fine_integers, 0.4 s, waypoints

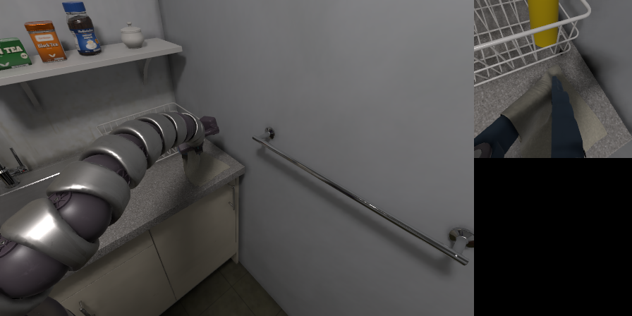R 712 470 951, 32 55 -77, 94 -30 18, 2. Camera 280 -316 1594, 52 60 -61, 76 -65 0
71210,47017,95143,-21590,-16780,-9204,158

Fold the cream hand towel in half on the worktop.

71242,46391,95969,-23868,-14936,-12290,0
